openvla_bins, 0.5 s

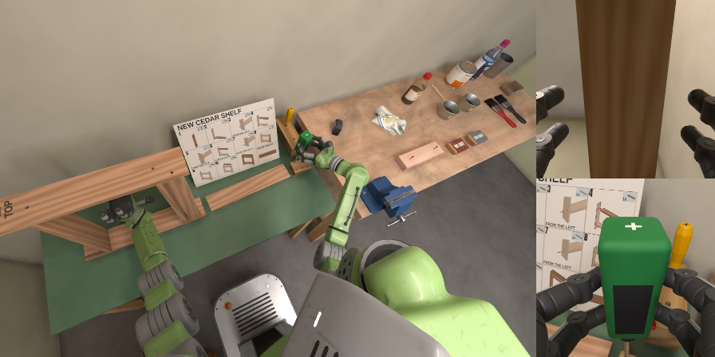R 146 -138 1009, -68 -51 52, 72 -60 35, 34, tips 19 -21 144, 18 29 147, -18 28 147, -18 -22 143. L -446 41 673, 13 -44 -89, -42 -84 35, 105, tips 18 60 147, 18 -60 147, -18 -60 147, -18 60 147. Base. Camera 1035, 11 -43 -90

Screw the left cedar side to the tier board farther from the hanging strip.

119 106 84 131 121 122 39 128 128 128 128 128 128 128 128 127 128 128 128 128 128 128 128 128 128 211 128 128 128 128 128 128 128 128 128 128 128 128 128 128 128
